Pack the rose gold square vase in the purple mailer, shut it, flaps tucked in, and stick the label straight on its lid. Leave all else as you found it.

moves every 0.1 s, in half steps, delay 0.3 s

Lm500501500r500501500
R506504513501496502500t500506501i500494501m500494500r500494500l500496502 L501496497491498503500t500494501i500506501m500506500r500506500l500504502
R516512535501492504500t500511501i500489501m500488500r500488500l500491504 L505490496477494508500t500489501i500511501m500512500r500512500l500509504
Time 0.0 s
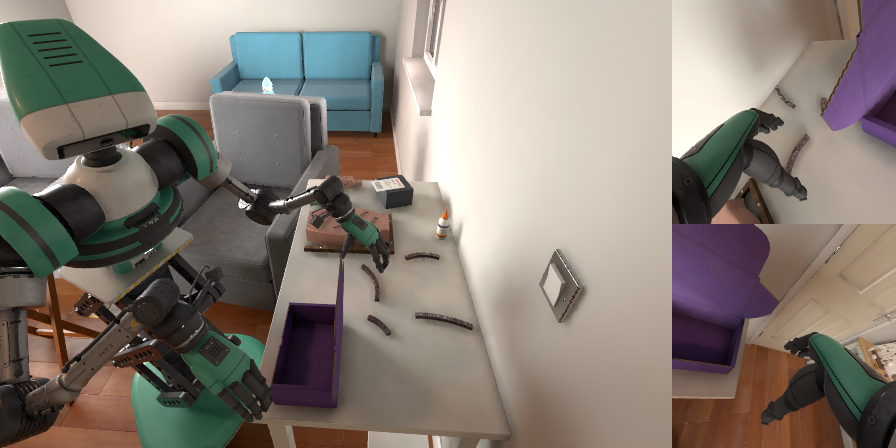C537 R455658337500600500590500455096t515488623i521606624m504606625r487607622l472604602e364654324 L516674434500600500410500544096t515512623i521394624m504394625r487393622l472396602e439668492

R523516549501488504500t500511501i500488501m500488500r500488500 L506486494468494511500t500488501i500512501m500512500r500512500
R527518552502486506500t500512500i500488500m500488500r500488500 L506486494465492514500t500487500i500512500m500512500r500512500
R527518552502486506500t500512500i500489500m500488500r500488500l501495503 L504486492463492515500t500488500i500511500m500512500r500512500l501506503
R527518552502488506500t500512500i500489500m500488500r500488500l501490503 L504486492464492512500t500488500i500511500m500512500r500512500l501510503
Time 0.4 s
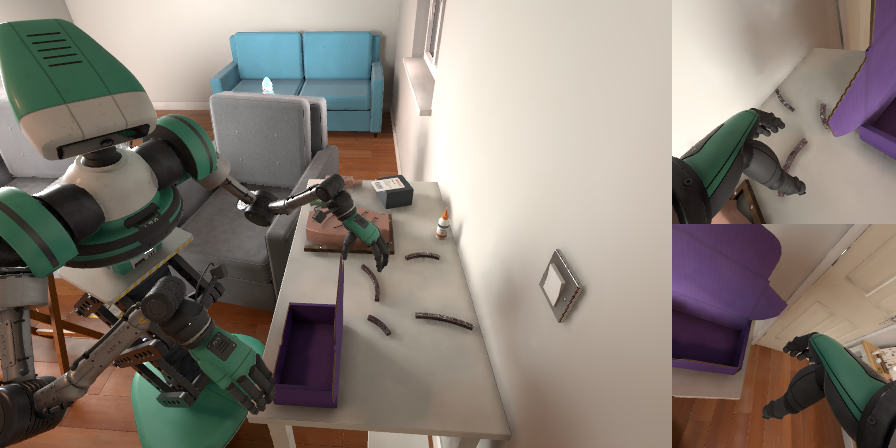C537 R457659341498600501591502459086t515496624i521596626m504598625r488598622l472598605e366655325 L516673433496599489409501542086t515504624i521403626m504403625r487402622l472402605e439668491

R524518551502488506500t500512500i500489500m500488500r500488500l500485503 L506486492464492512500t500488500i500511500m500512500r500512500l501515502
R524518551501486504500t500511500i500489500m500488500r500488500l500485501 L506488494464492512500t500489500i500511500m500512500r500511500l500514501
R527518552501486504500t500510500i500488500m500488500r500488500l500488500 L504488494464492512500t500498500i500502500m500501500r500505500
R527518552502486506500t500509500i500494500m500495500r500495500l500490500 L504488492465492514500t501485498i500508499m500504499r500504500l500505500
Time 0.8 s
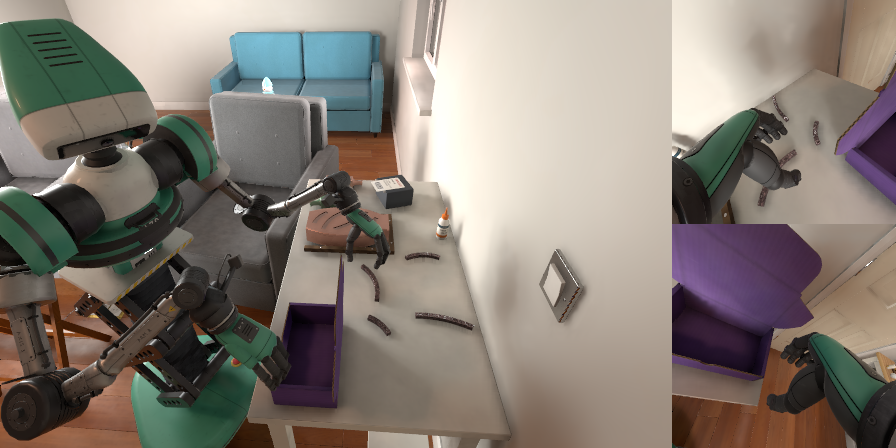C537 R463663352494600501595507468057t515510624i521582626m504583625r488583622l473588609e373656330 L517670430488592463407502536056t515489624i521418626m504418625r488417622l473412609e437670488

R526518550502486506500t500507500i500494500m500495500r500495500l500496500 L506488492467494514500t500498500i500503500m500503500l500503500
R524518551502488506500t500503500m500496500l500496500 L505488490466494512500t500501500i500501500m500501500
R525516553501488504500t500500499i500498500m500499500 L502490482466492512500t500489498i500508499m500505500e487508494
R527518552501486504500t501508498i500495499m500497499 L500492468468492511500t500501500i500501500m500501500e487506505
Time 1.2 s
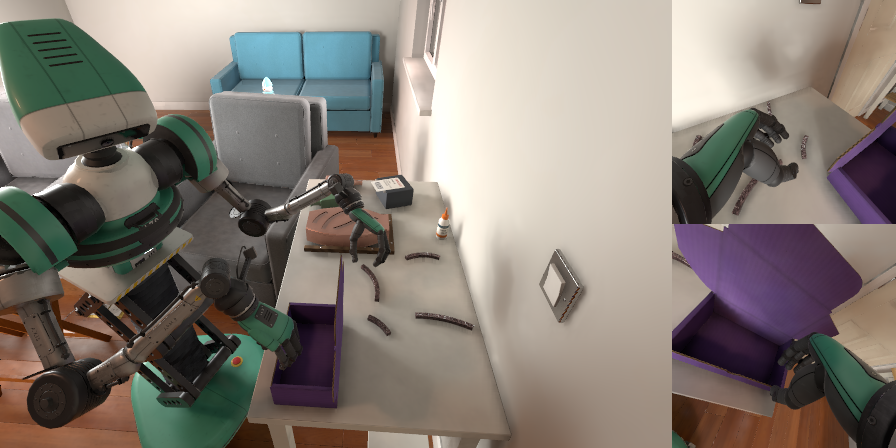C537 R468667363489599502597511478033t515523625i521570626m504571625r488571622l472572609e381657335 L518667428482578439405502530036t516477624i521427625m504425625r488426622l473424609e434672484

R526518550502486506500t500502500i500499500m500499500 L496498453477494508500i500499500e492504507
R524518551502488506500 L494502439e498502494
R518514538501490504500i500502500 L493504449
L496500476500500500500
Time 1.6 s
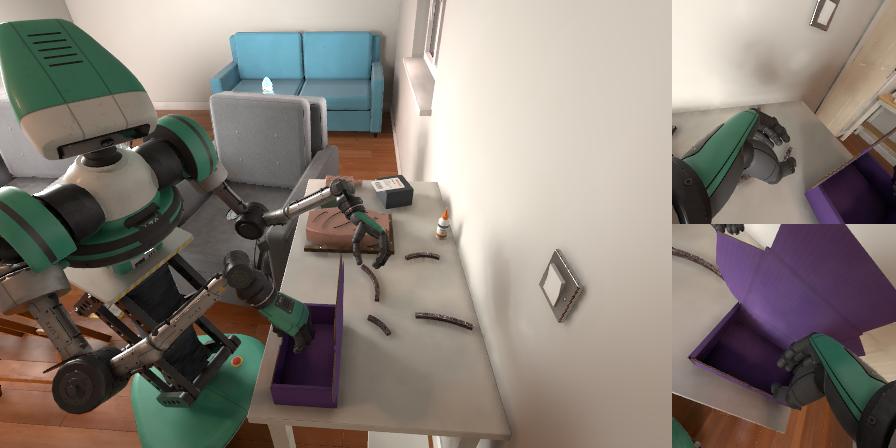C537 R473672374485599501598515488024t515528623i521566625m504567625r488568622l472570609e387657341 L518664422480560422403500524029t515474624i521431625m504429625r488427622l473425609e431674482

hold
R500498500
hold
R500500500
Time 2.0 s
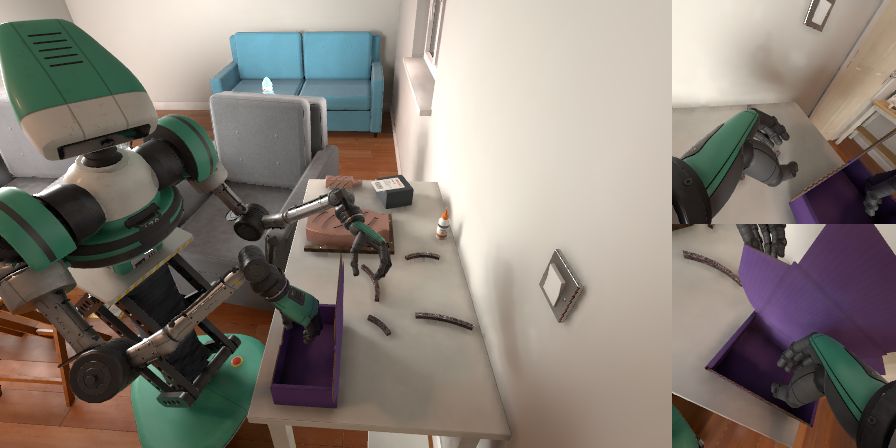C537 R476674381482598501598518494026t515527624i521567625m504567625r488568622l472570609e392656345 L517665413480558421403500524036t515479624i521428625m504428625r488427622l473425609e431674481

R506520498
R514552497
R516570497
R512572498
R510566499
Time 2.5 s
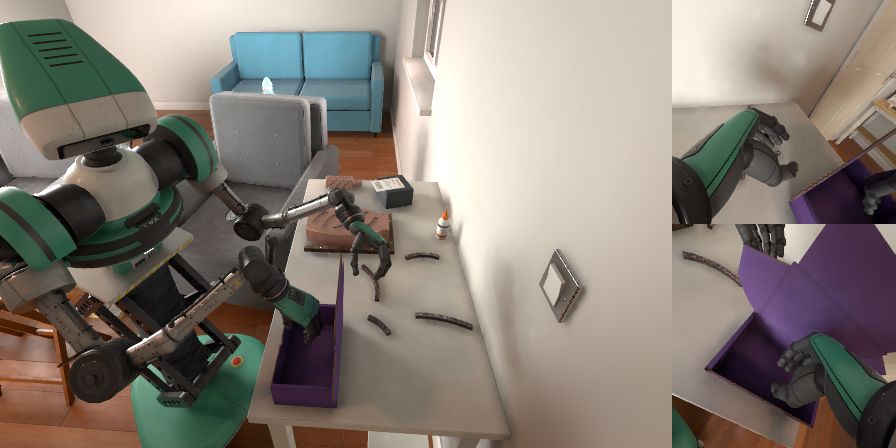C537 R477674381483598501598517494026t515527624i521567625m504567625r488568622l472570609e392656345 L517665414480558421403500524036t515479624i521428625m504428625r488427622l473425609e431674481

R506562500
R503548501
R500532500
R500522500
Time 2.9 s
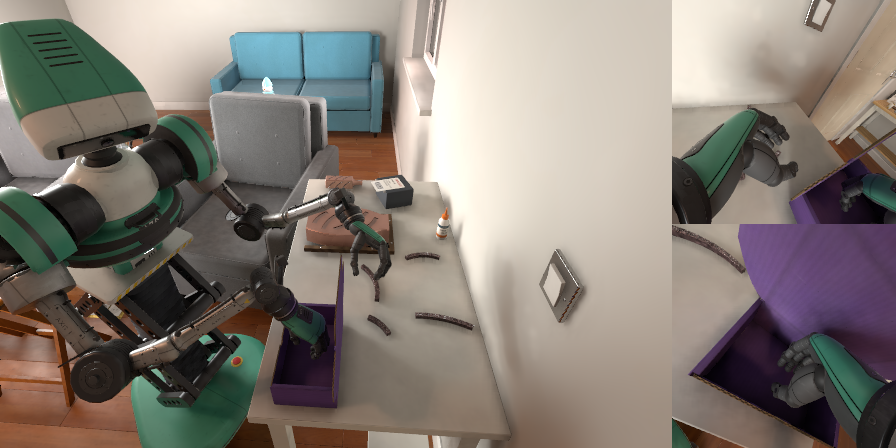C537 R480690380482598501598518494026t515527624i521567625m504567625r488568622l472570609e389660347 L517665414480558421403500524036t515479624i521428625m504428625r488427622l473425609e431674481

R500520500
R498516501
R496516499m500502500
Ri500503501
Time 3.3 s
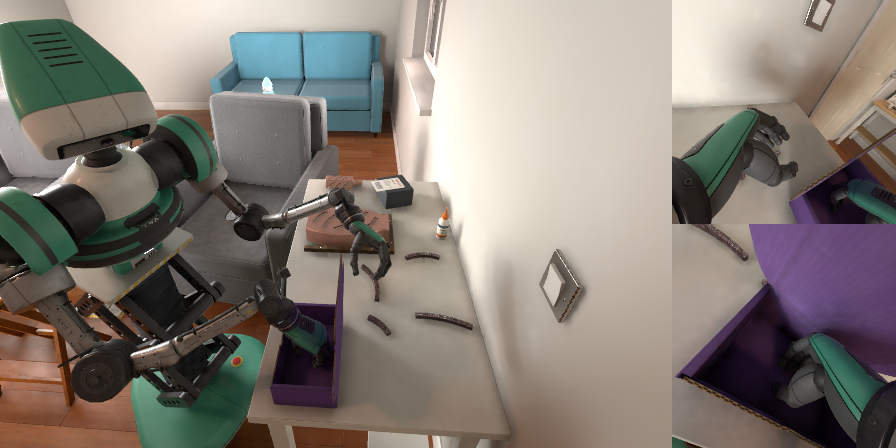C537 R481698380483598501598517494025t515527624i521566625m504567625r488568622l472570609e388662348 L517665414480558421403500524036t515479624i521428625m504428625r488427622l473425609e431674481

Ri500504502m500503501
hold
Ri501506502m500503501 L491500499
Rm500503501 L477500500e484508514
Ri501507502 L466500501e480508533
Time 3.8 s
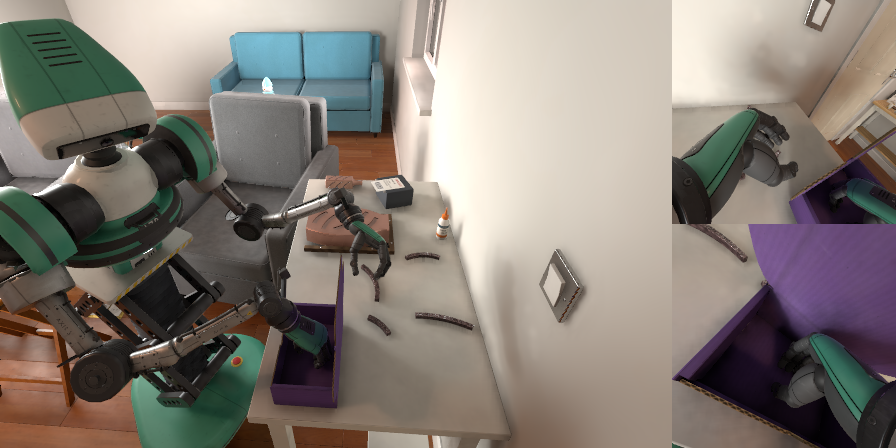C537 R481698380484599502599516494024t515527624i521564624m504566624r488568622l472570609e388662348 L517665414480558421403500524036t515479624i521428625m504428625r488427622l473425609e431674481

L465500502e478508533
Ri501508502 L464500500e476510521
Rm499503502 L465502497498500501500
Ri501509502 L466500493498498501500
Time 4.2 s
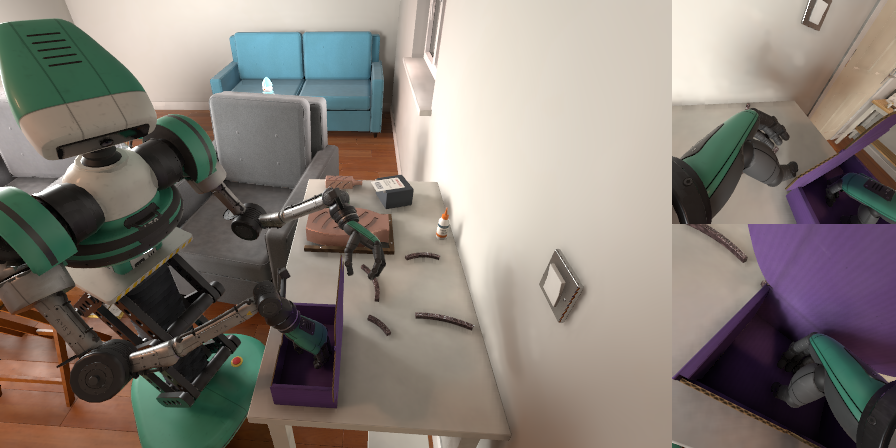C537 R481698380484599502599516494024t515527624i521564625m504567625r488568622l472570609e387662348 L514665414481558421403500524036t515479624i521428625m504428625r488427622l473425609e428675484

L466500488501496502500
Ri501510502 L468500481501494502500
L473502476500492500500t501502501e474508498
Ri500510502 L475502471500490500500t501504501e482504508
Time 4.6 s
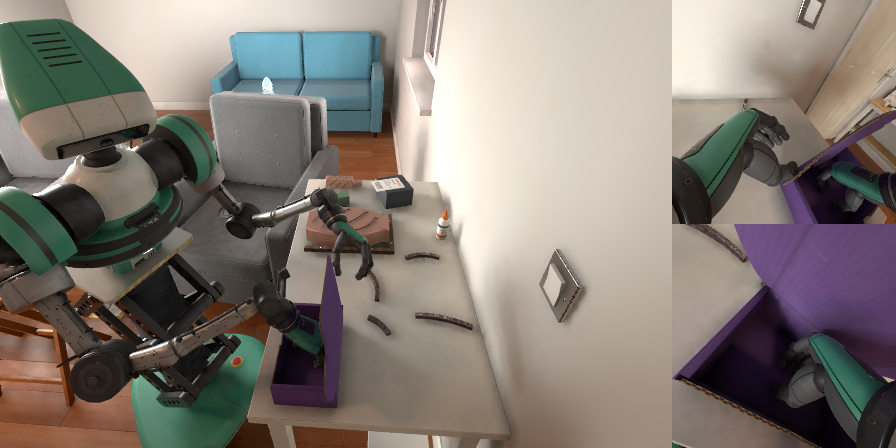C537 R481698380484599501599516494024t515527624i521565625m504567625r488568622l472570609e387662348 L505664414481557420403500523035t515478624i521428625m504428625r488427622l473425609e422678487

Rm500503501 L479502465500490500500e487502506
Ri500511502 L484502461500490500500t502507501e493502498
L492502458500490500500t503508502e501500497
Rm501503501 L498502458501490502500t502508501e507500491
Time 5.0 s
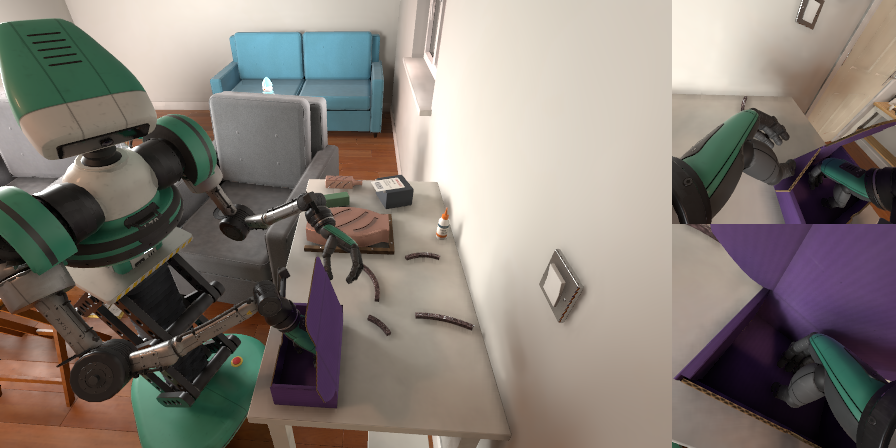C537 R481698380484599501599516494025t515527624i521566625m504567625r488568622l472570609e387662348 L499664410486558419401500517032t513474624i521428625m504428625r488427622l473425609e418679488

L505502460501490502500t502505501r500501500e512498487
Ri501511501 L505502465499492498500t500495500i500506500m500506500r500506500l500506500e509498490
Ri501512501 L500504470500496494500t499487500i500512500m500511500r500512500l500511500
L496504476499498492500i500512500m500512500r500512500l500512500
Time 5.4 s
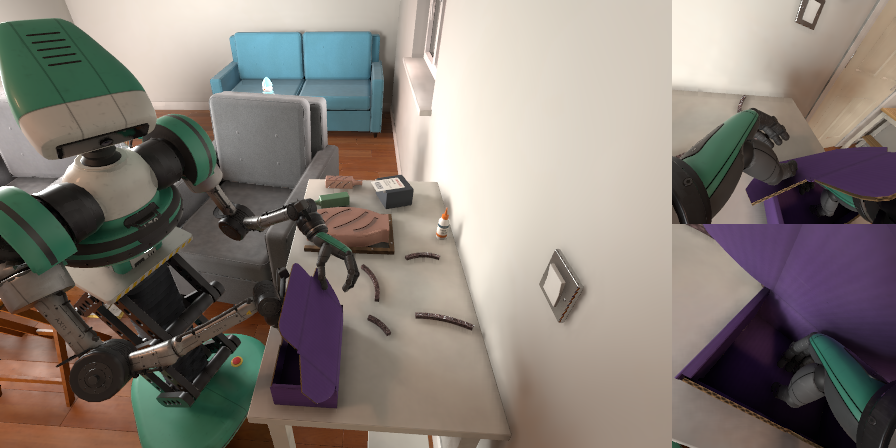C537 R481698380484599501599516494025t515527624i521566625m504568625r488568622l472570609e387662348 L497664402492558419401500510035t516477625i521428625m504428625r488427622l473425609e418679487

Ri500512502 L497504478499500490500t499495498i500503499m500501499r500506500l500506500
L499504485t501485495i500508497m500504498r500503500l500503500
L504504494t502475490i499513495m500507497
L508502497t503473488i499515495m500510497
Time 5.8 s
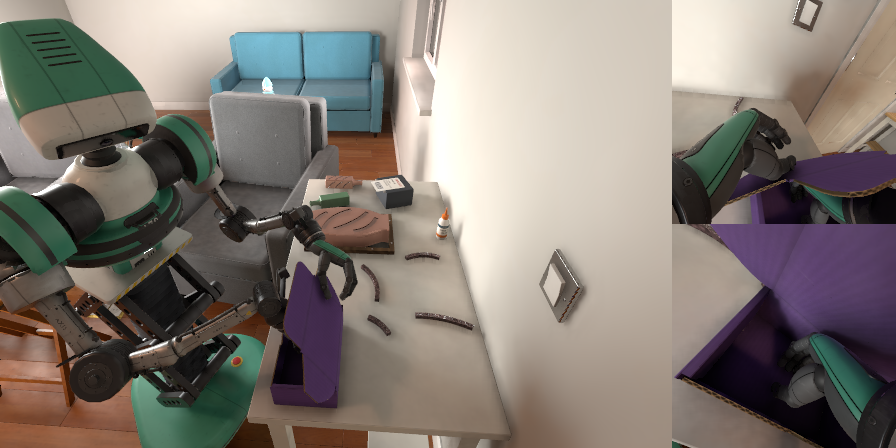C537 R481698380484599501599516494026t515527624i521567625m504568625r488568622l472570609e387662348 L498664396497557418400503506015t516467625i521438626m504438625r488437622l472435609e418679485

Rm500501502 L509502501i499511496
Ri500512503 L509500501499500498500t502491496i500509497m500501500
Rm499501502 L509500501t499518506i501497502m500495503
Lt499521506
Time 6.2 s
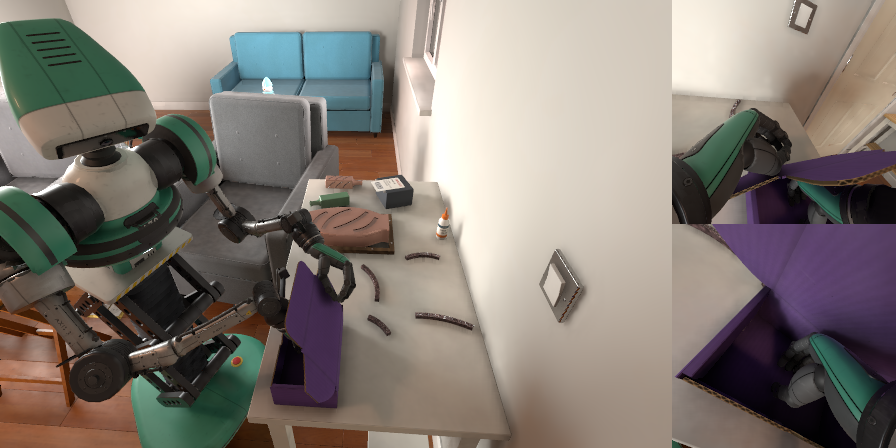C537 R481698380484599501599516494026t515527624i521567625m504568625r488568622l472570609e387662348 L497665394498557418400506507000t516452620i521444623m504443623r488440622l472438609e418679484

L504502501t499522505
Lt500511503i500499501m500499501r500501500l500501500
Rm500502500 Lt500496500i500505500m500504500r500506500l500506500
Ri501513501 Lt500491499i500506500m500505500
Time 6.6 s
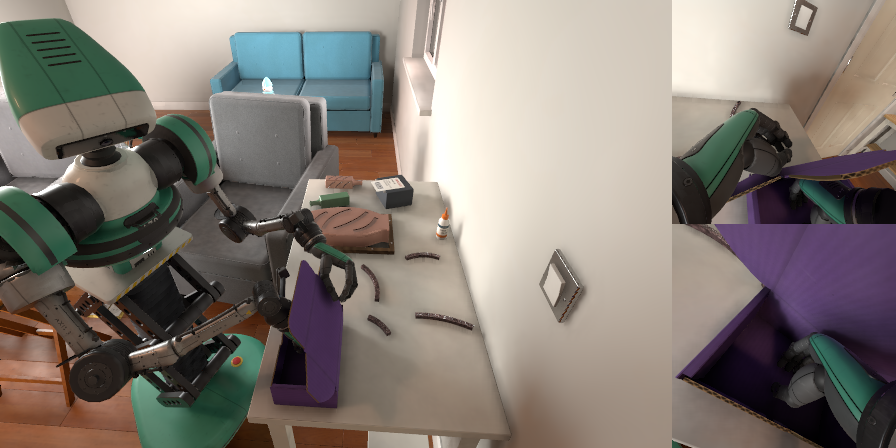C537 R481698380485599501599515494026t515527624i521567626m504568626r488568622l472570609e387662348 L499665394498557418400507507000t515457622i521442625m504443624r488440622l472438609e419679485

Lt500489499i499508499m500505500r500506500l500506500
Ri501513501m500501500 Lt500493499i499506499m500505500r500504500l501505500
Lt500495500m500505500
Lt500496498i500503499m500501499
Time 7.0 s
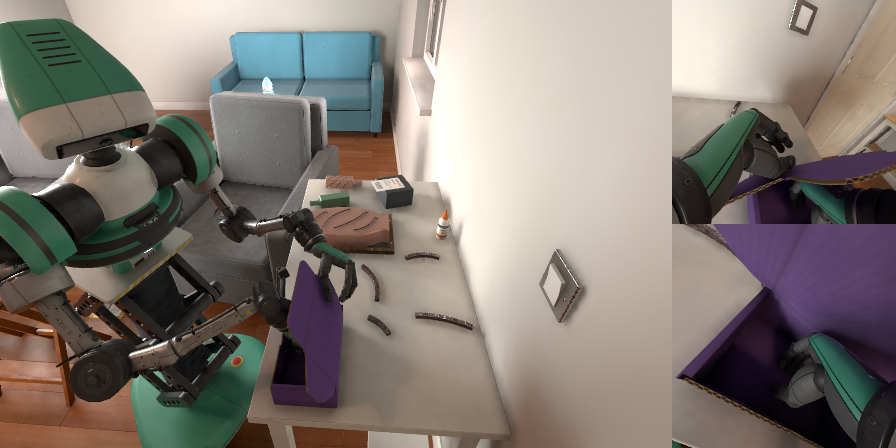C537 R481698380485599501599515494026t515527624i521567626m504568626r488568622l472570609e387662348 L499665395498557418400507507011t515468625i522443626m504443625r487444622l472441610e419679485

Rm500500501 Lt502485495i500509497m500503498
Lt503474488i499515494m501506497
Ri501513502 Lt502484494i499510496m500504499
Lt501494498i498506498m500501500
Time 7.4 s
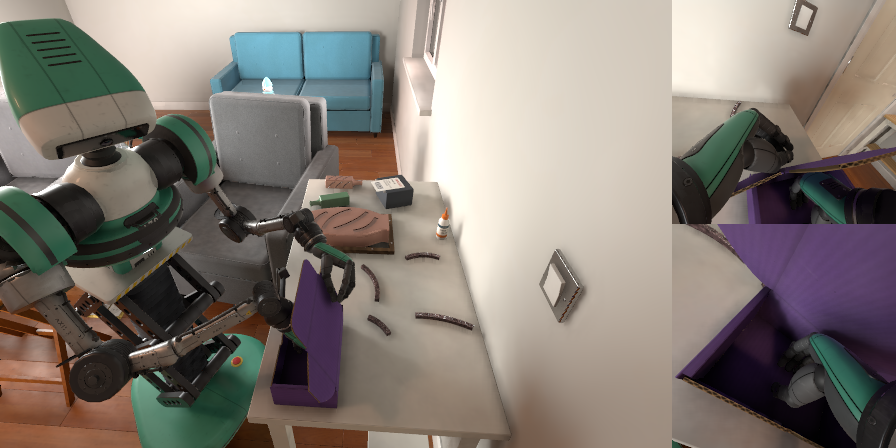C537 R481698380484599502599516494026t515527624i521567625m504568625r488568622l472570609e387662348 L499665395498557418400507507000t515460625i521448626m504449625r487449622l473447610e419679485

L499502498t501500499i498502499m500498500r500497500l499497500
L497502497t500512501i500490501m500491501r500492500l498488501
L496502495t500525501i501476501m500479502r500480501l499477500
L494500496t500527501i500478501m500478501r500478500l500479500
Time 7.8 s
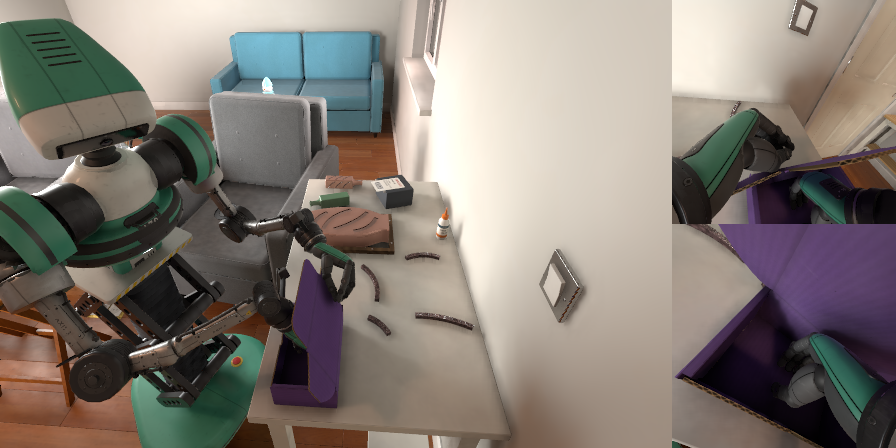C537 R481698380485599501599516494026t515527624i521567625m504568625r488568622l472570609e387662348 L499665395498557418400507507000t515455623i522448626m504450625r487449622l473447610e419679485

L494500496t500523500i499483499r500485499l501486499
L495502498t501515499i499494498m500491499r500491499l501493499
Rm500499500 L493504498t501511499
Ri501514502 L492504501t500510499r500498500
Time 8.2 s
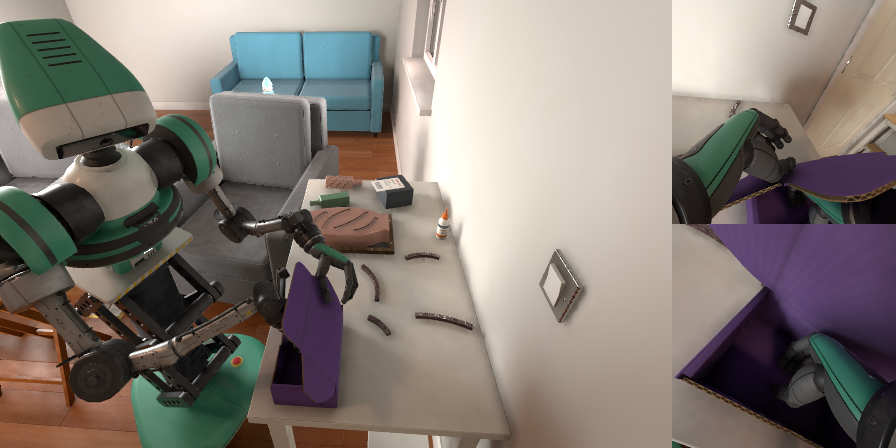C537 R481698380484599501599516494026t515527624i521567625m504568625r488568622l472570609e387662348 L498665394498557418400507507022t515471624i522433627m504435626r487435623l471431610e418679485

L495502510502504499500
L500502525502508499500
L505504539501508502500t497510501
Ri500514502m500501500 L508506546501508502500t495509501
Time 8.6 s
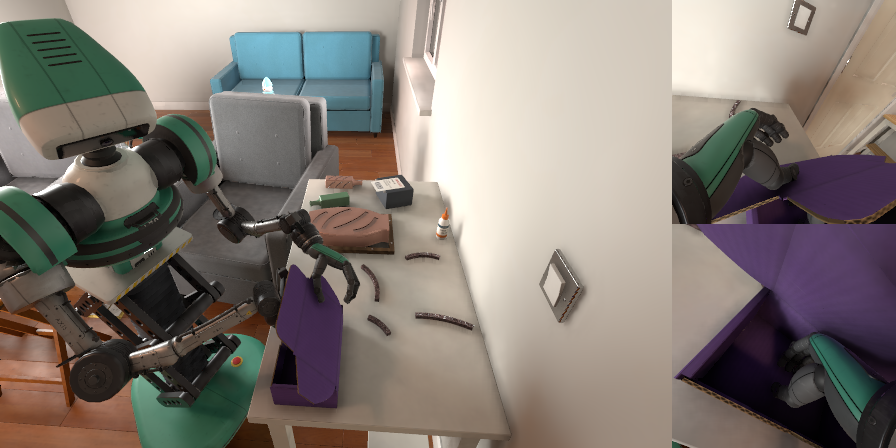C537 R481698380484599501599516494025t515527624i521567625m504567625r488568622l472570609e387662348 L497665394498557418400507507045t516482623i521423625m504422625r487422622l472420609e417680485

L509504550t494508500
L508504554t493507500
L506504542t493506500
hold
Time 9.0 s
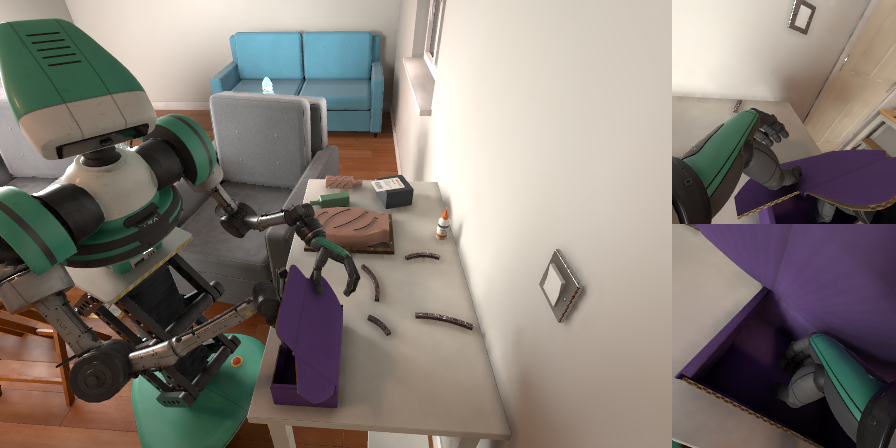C537 R481698380485599502599516494026t515527624i521567625m504567625r488568622l472570609e387662348 L497664401494557418401506512048t519486624i521423625m504422625r487422622l472420609e419678491

L503502503t497503500
Lt498502500
Ri501514503 Lt498501500
Lt499503500m500501500r500501500l500501500
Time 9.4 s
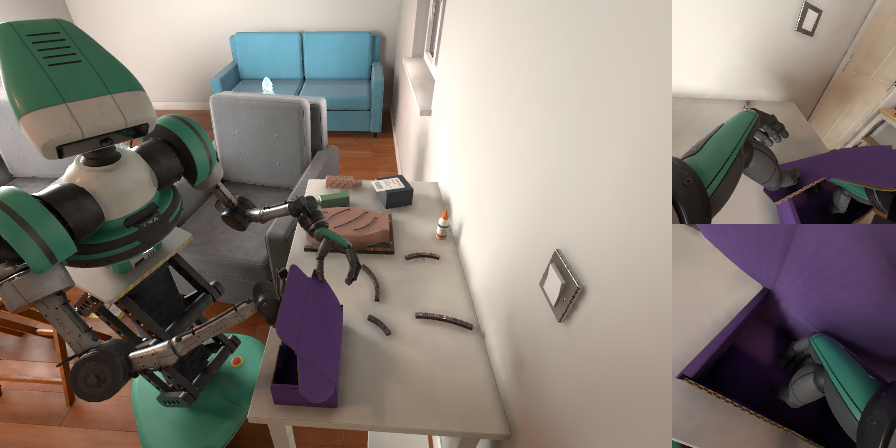C537 R481698380484599502599516494026t515527624i521567625m504568625r488568622l472570609e387662348 L498664409493557418401507513051t514488624i521423625m504422625r487422622l472420609e417677497

R499518498501502508500 L514504504501504497500t501495500i500505500m500505500r500505500l500505500
R501518497505502513500i501515502 L531506510501508496500t501495500
R501518497507502519500 L541508515501508496500t501495500m500504500
R503516497507502521500i501515501 L544508517501508496500t500496500
